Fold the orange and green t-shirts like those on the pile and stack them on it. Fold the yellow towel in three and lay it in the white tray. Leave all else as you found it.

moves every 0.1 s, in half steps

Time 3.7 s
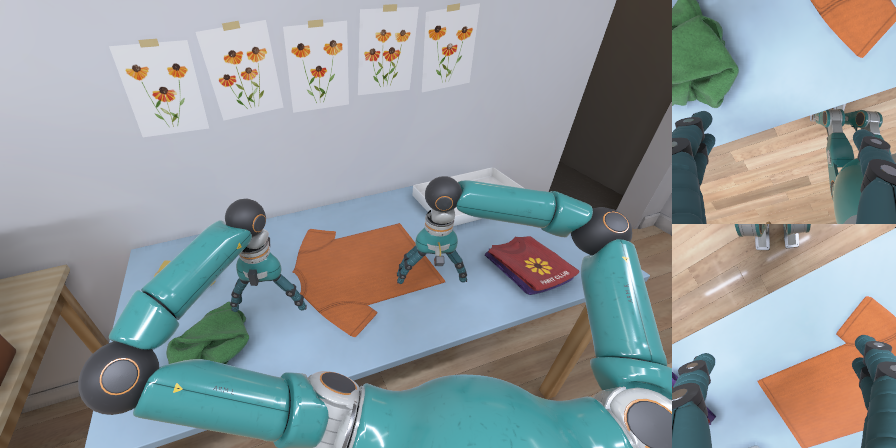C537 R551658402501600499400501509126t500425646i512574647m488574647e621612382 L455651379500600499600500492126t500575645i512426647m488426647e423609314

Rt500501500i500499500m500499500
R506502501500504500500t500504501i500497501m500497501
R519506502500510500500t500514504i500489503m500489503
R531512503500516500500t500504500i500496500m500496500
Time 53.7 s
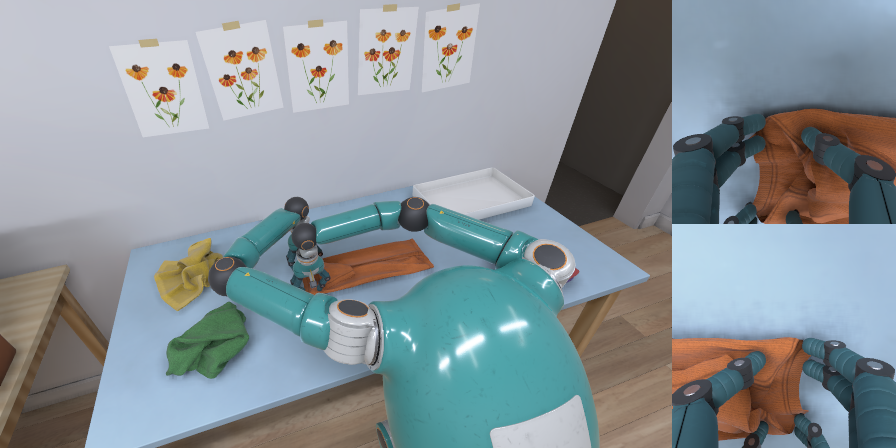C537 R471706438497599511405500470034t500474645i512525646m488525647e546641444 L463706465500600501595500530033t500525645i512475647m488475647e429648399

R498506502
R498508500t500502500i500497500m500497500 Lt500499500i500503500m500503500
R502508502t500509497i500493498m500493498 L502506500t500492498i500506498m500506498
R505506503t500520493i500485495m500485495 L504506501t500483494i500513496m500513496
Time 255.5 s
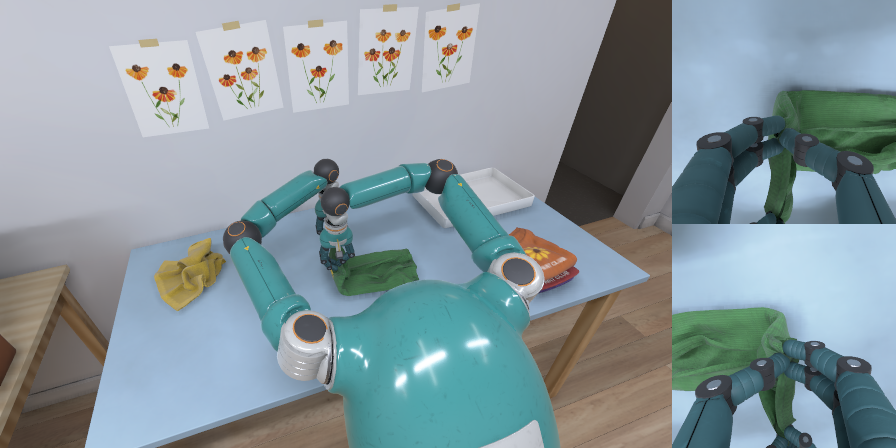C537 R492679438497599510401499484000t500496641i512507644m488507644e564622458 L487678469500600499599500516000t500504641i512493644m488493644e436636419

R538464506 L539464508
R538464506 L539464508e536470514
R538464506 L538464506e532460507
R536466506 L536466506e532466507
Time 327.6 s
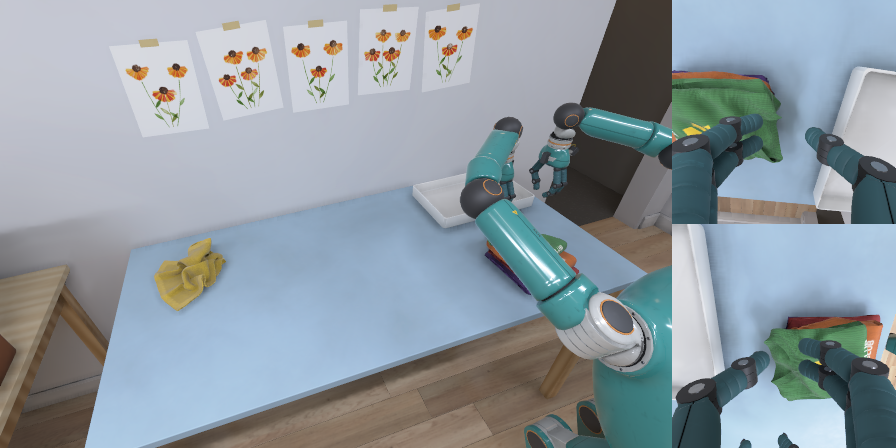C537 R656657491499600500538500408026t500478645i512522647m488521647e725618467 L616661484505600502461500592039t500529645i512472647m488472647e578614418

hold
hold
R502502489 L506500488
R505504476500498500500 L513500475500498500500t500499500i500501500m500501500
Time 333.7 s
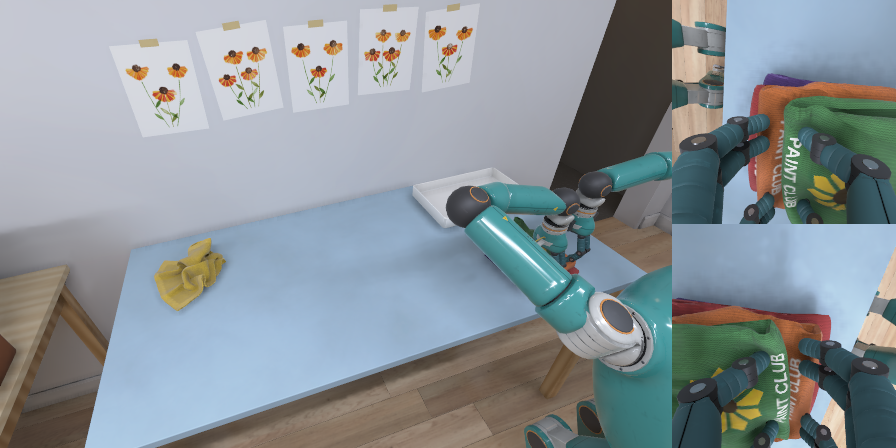C537 R662690451496600497551500414026t500478646i512522647m488521647e738629470 L639690438505600503454500589026t500522646i512479647m488479647e568614411

hold
R498500502t500502500i500498500m500498500 L498502502498500500500t500498500i500502500m500502500
R499500504t500506500i500495500m500495500 L497502505t500495500i500505500m500505500
R497502505m500495500 L497502505t500495500i500505500m500505500
R497502507t500506500i500495500m500495500 L497502505t500495500i500505500m500505500
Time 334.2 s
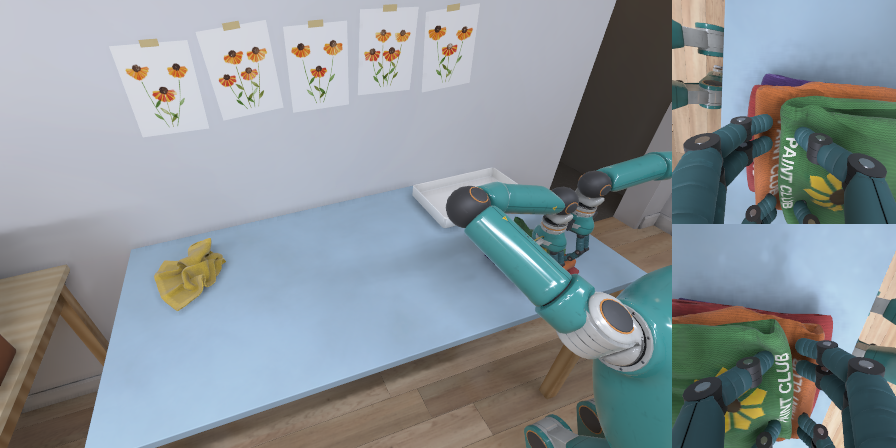C537 R662690452496600497551500414018t500483646i512518647m488518647e738629470 L639690439505600502454500589018t500518645i512482647m488483647e568614412

R497500505t500506500i500495500m500495500 L495502507t500495500i500505500m500505500
R497500505t500506500i500495500m500495500 Lt500495500i500505500m500505500
Rt500506500i500495500m500495500 L498500502t500495500i500505500m500505500
R498502502t500506500i500495500m500495500 L498500502t500496500i500506500m500506500
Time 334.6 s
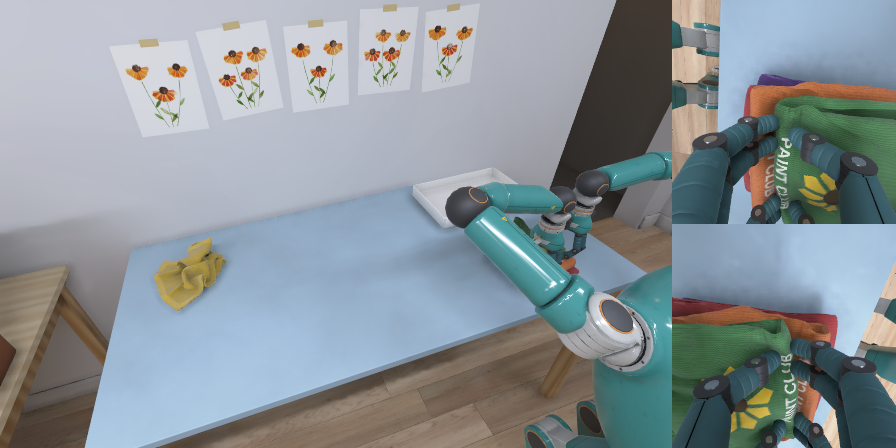C537 R661690453496600497551500414006t500489646i512513647m488512647e737630470 L638690440505600502454500589007t500512645i512488647m488488647e568615412

Rt500506500i500494500m500494500 Lt500495500i500506500m500506500
Rt500507499i500494499m500494499 Lt500495500i500506500m500506500
Rt500507499i500493499m500493499 Lt500495500i500507499m500506499
Rt500503499i500493499m500493499 Lt500495500i500507499m500507499
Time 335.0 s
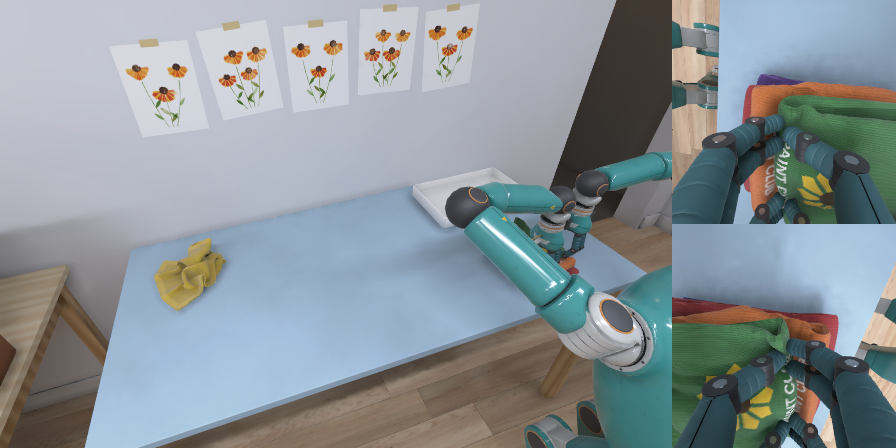C537 R661690453496600497551500414000t500493647i512510648m488509647e737630470 L638690440505600502454500589000t500507646i512493647m488494647e568615412

Ri500493499m500493499 Lt500494500i500507499
R500500500i500492499m500492499 Lt500493497i500506497m500506497
R500494500t500510496i500492497m500493497 L500496500t500480489i500516492m500517492
R502490500t500523487i500482490m500484491 L502490500t500470479i500524486m500527485
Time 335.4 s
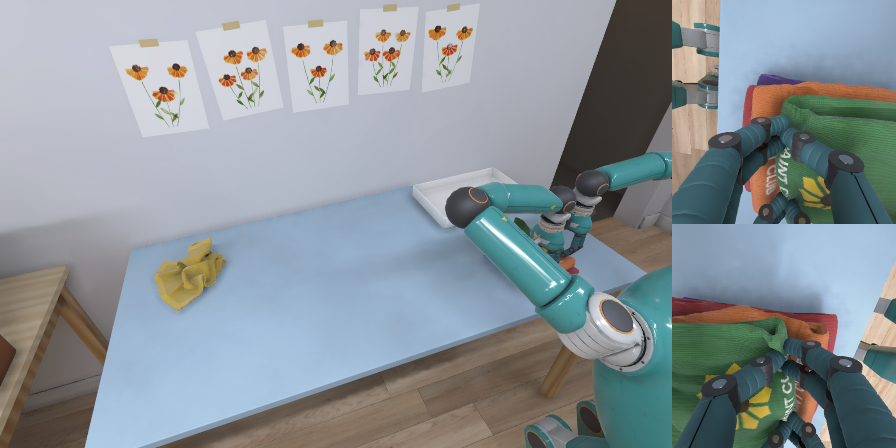C537 R661689453496600497551500414000t500492647i512507649m488505648e737629470 L638689440505600502454501589000t500503645i512499646m488496647e568615411

R503486497t500534478i500474484m500476485 L502486498t500469477i500525485m500529483
R503486495t500534476i500471482m500477485 L503486495t500476481m500520487
R502492498 L501490496t500477482i500520487
Rm500479487 Lt500482486i500515490m500514491
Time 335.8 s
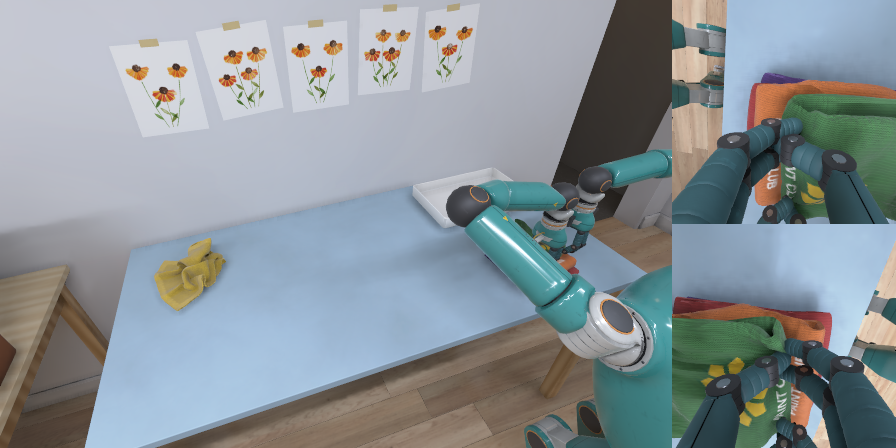C537 R662686452496600497551500414000t500498645i512507648m488499644e738628470 L638687439505600502454500589000t500492639i512508641m488509641e568613411

R500500500
Rm500480487 Lt500482486i500516490m500515490
Lt500483488
hold
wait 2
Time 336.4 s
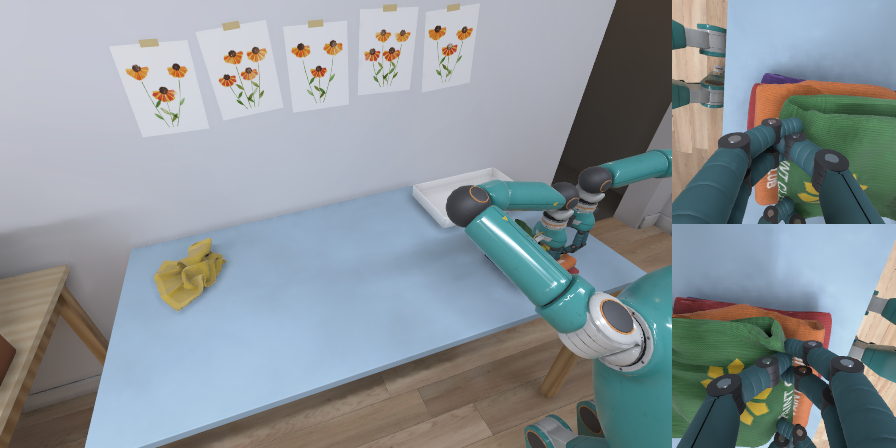C537 R662686452496600497551500414000t500499645i512507648m488498644e738628470 L638687439505600502454500589000t500490639i512508642m488508642e568613411

hold
hold
Lm500516490
hold
hold
Lt500483487
Lt500483486
hold
Lt500484487
hold
hold
hold
hold
hold
Lt500484487
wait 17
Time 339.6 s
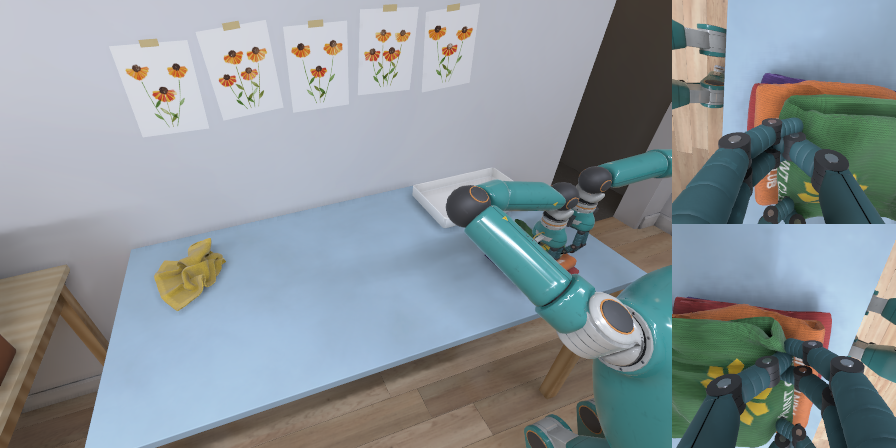C537 R662686452496600497551500414000t500499645i512507648m488498644e738628470 L638687439505600502454500589000t500489639i512509642m488509642e568613411

hold
hold
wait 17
L502488500502500502500t500484488i500515490m500515490
L502478498507498503500t500492493i500506495m500506495
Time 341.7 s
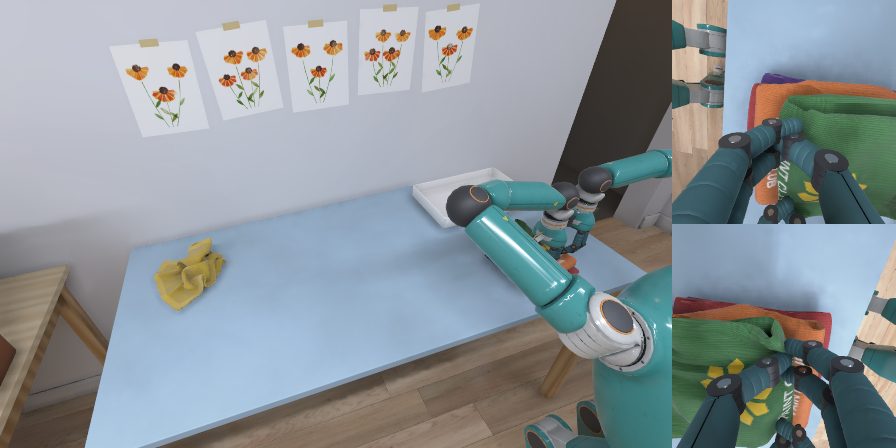C537 R662686452496600497551500414000t500499645i512507648m488498644e738628470 L639686439505600503454500589000t500489639i512509642m488509642e568613410

L503478497512498506500t500510501i500487502m500486502
L501480496515500505500t500531507i500475504m500472504e507472486
L503486495517500504500t500534508
L503490493518498506500t500531508i500477506m500473506
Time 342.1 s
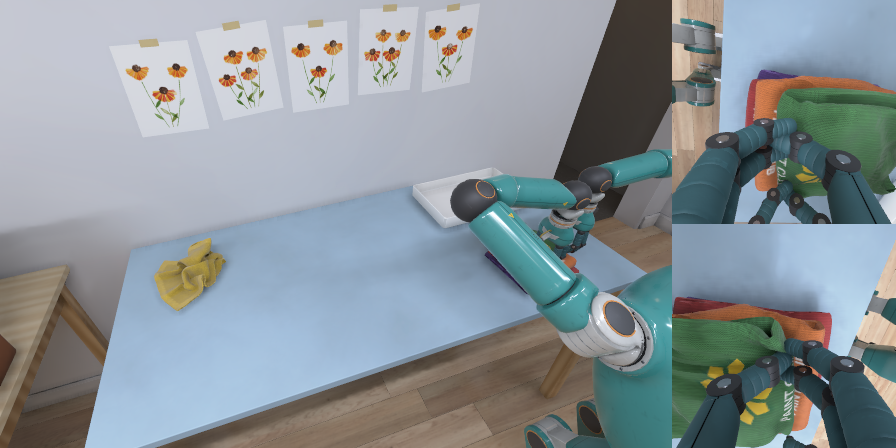C537 R662686452496600497551500414000t500499645i512507648m488498644e738628470 L639681438501599514453488588000t500497638i512501640m488500640e569607408

L503496493518498506500i500475506m500477506
L501500496517500504500t500514503m500488503
L503504495515500505500i500492501
L503506495513498505500i500498500
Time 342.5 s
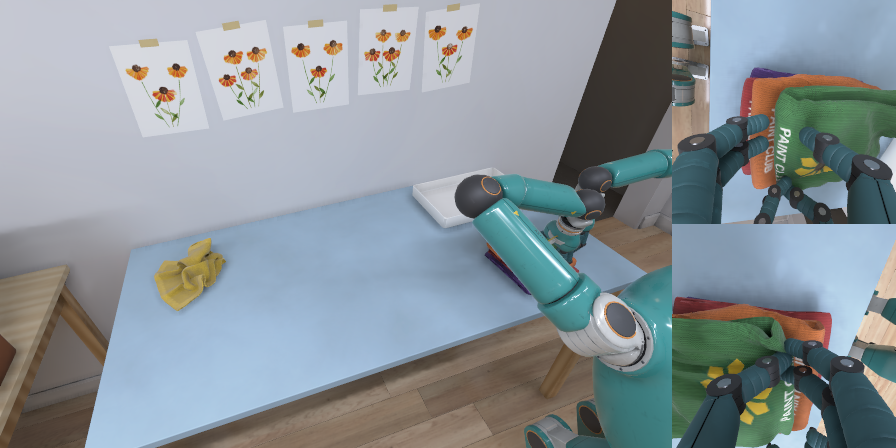C537 R662686452496600497551500414000t500499645i512507648m488498644e738628470 L639681438497597525453477585028t500523646i512478646m488478646e571605407

L502510498512498506500
L502516498511500504500
L502520498
L500522498502500500500
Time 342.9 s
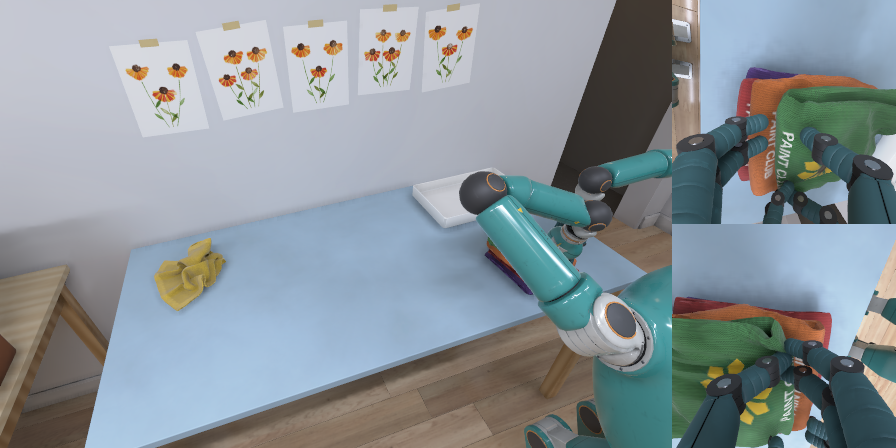C537 R662686452496600497551500414000t500499645i512507648m488498644e738628470 L640684437494594534454467582029t500524646i512478646m488478647e573604409

L498522500
L498522502
L500520502
L500516502
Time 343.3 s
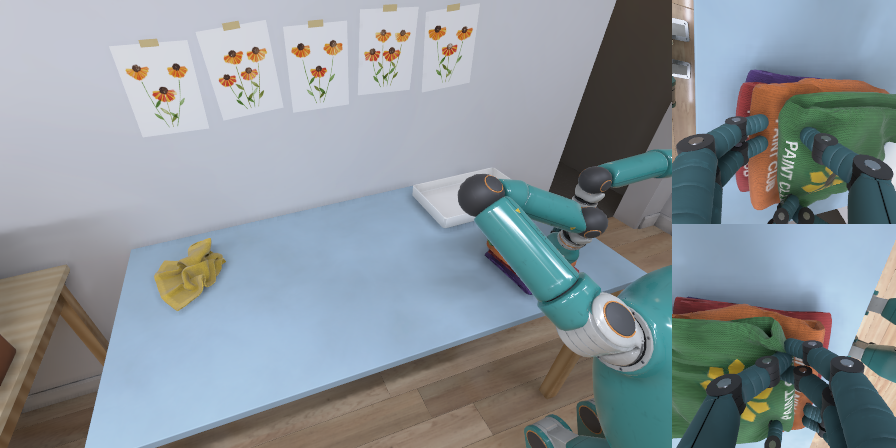C537 R662686452496600497551500414000t500499645i512507648m488498644e737628470 L639689437494594534453467582029t500524646i512478646m488478647e574607411

Le504498501
hold
L500500500
hold
hold
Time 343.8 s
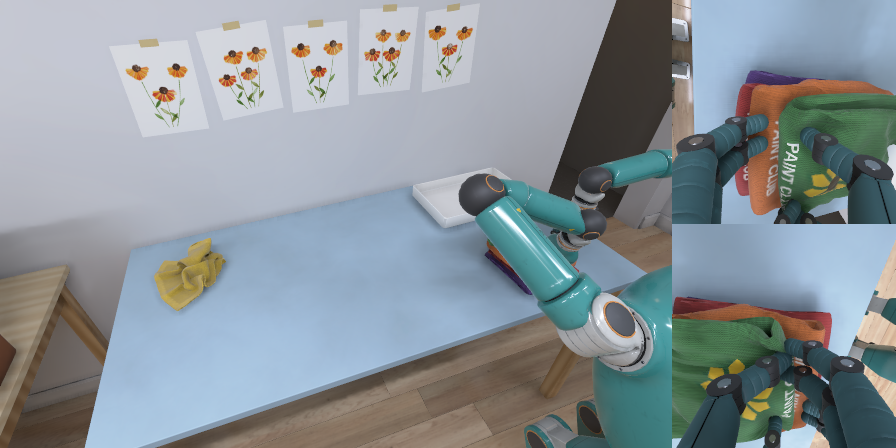C537 R662686452496600497551500414000t500499645i512507648m488498644e737628470 L639690437494594534453467582029t500524646i512478646m488478647e574607412

L498504500t500495500i500503501m500505500
L498506502t500494500i500504501
L498506502t500494500i500504500m500506500
L498506502t500494500i500506500m500506500
